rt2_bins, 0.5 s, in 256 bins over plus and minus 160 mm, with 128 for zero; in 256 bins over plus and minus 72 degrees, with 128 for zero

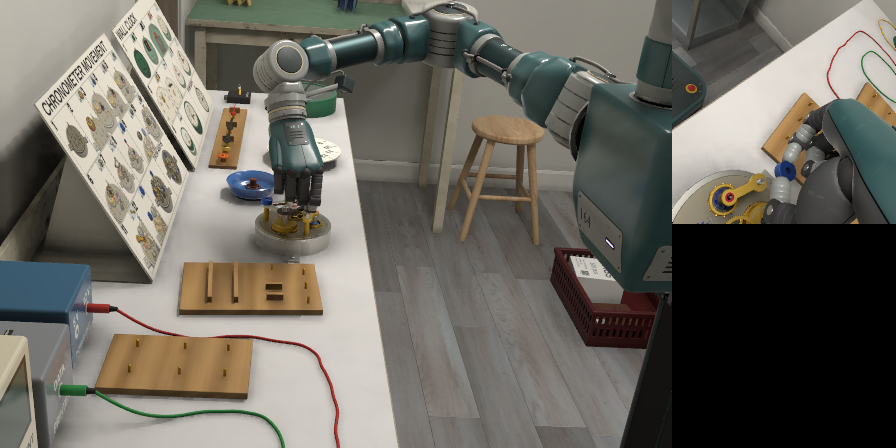R 452 -269 82, -3 -5 -100, -18 98 -5, 6, tips 18 32 106, 18 61 108, 7 44 67, -10 42 60, -22 41 55. Camera 600 920 623, -15 -89 -43, -99 13 8

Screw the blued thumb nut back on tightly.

0 126 125 122 128 128 137 248 128 128 128 128 128 128 128 128 128 128 128 128 128 128 128
